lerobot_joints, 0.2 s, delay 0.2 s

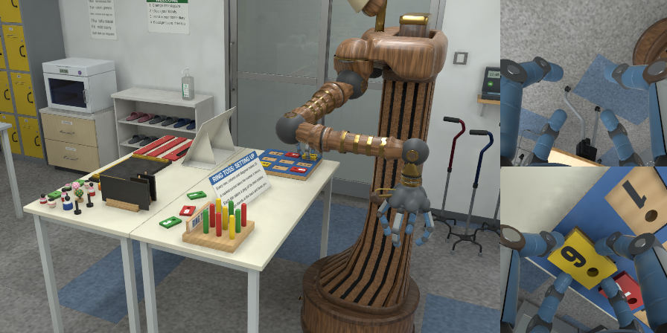R joints 78 83 -129 130 57 -67 61, 408 -358 813, 0 0 -100, 100 0 0, 77, tips 0 -47 179, 34 0 178, 0 49 178, -37 0 178. L joints 71 80 92 105 -79 -90 -10, -225 737 996, 0 0 -100, 97 -23 0, 80, tips 0 49 179, 49 0 179, 0 -50 179, -50 0 179. Torso joints 386. Base. Camera -315 2165 1755, 37 -85 -37, -92 -40 1
{"right_j1.pos": 78.4, "right_j2.pos": 82.7, "right_j3.pos": -129.2, "right_j4.pos": 130.0, "right_j5.pos": 57.1, "right_j6.pos": -66.5, "right_j7.pos": 61.3, "right_grip.pos": 39, "right_thumb_x.pos": 0.0, "right_thumb_y.pos": -47.4, "right_thumb_z.pos": 178.5, "right_index_x.pos": 33.8, "right_index_y.pos": -0.3, "right_index_z.pos": 178.4, "right_middle_x.pos": -0.1, "right_middle_y.pos": 49.2, "right_middle_z.pos": 178.2, "right_ring_x.pos": -36.9, "right_ring_y.pos": -0.3, "right_ring_z.pos": 178.4, "left_j1.pos": 71.0, "left_j2.pos": 79.6, "left_j3.pos": 92.2, "left_j4.pos": 105.3, "left_j5.pos": -79.2, "left_j6.pos": -90.5, "left_j7.pos": -9.5, "left_grip.pos": 41, "left_thumb_x.pos": 0.0, "left_thumb_y.pos": 49.5, "left_thumb_z.pos": 179.0, "left_index_x.pos": 49.1, "left_index_y.pos": 0.0, "left_index_z.pos": 178.8, "left_middle_x.pos": 0.0, "left_middle_y.pos": -49.7, "left_middle_z.pos": 178.9, "left_ring_x.pos": -49.7, "left_ring_y.pos": 0.0, "left_ring_z.pos": 178.9, "t1.pos": 386.4, "forward.pos": 0.0, "left.pos": 0.0, "turn_left.pos": 0.0}

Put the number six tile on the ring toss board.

{"right_j1.pos": 78.4, "right_j2.pos": 82.3, "right_j3.pos": -129.6, "right_j4.pos": 129.6, "right_j5.pos": 56.6, "right_j6.pos": -66.4, "right_j7.pos": 61.2, "right_grip.pos": 32, "right_thumb_x.pos": 0.0, "right_thumb_y.pos": -39.9, "right_thumb_z.pos": 176.1, "right_index_x.pos": 24.3, "right_index_y.pos": -0.3, "right_index_z.pos": 174.9, "right_middle_x.pos": -0.1, "right_middle_y.pos": 39.7, "right_middle_z.pos": 175.7, "right_ring_x.pos": -26.6, "right_ring_y.pos": -0.2, "right_ring_z.pos": 174.3, "left_j1.pos": 71.0, "left_j2.pos": 79.6, "left_j3.pos": 92.2, "left_j4.pos": 105.3, "left_j5.pos": -79.2, "left_j6.pos": -90.5, "left_j7.pos": -9.5, "left_grip.pos": 41, "left_thumb_x.pos": 0.0, "left_thumb_y.pos": 49.3, "left_thumb_z.pos": 179.6, "left_index_x.pos": 49.5, "left_index_y.pos": 0.0, "left_index_z.pos": 178.9, "left_middle_x.pos": 0.0, "left_middle_y.pos": -49.4, "left_middle_z.pos": 178.9, "left_ring_x.pos": -49.4, "left_ring_y.pos": 0.0, "left_ring_z.pos": 178.9, "t1.pos": 386.4, "forward.pos": -0.1, "left.pos": 0.0, "turn_left.pos": 0.0}
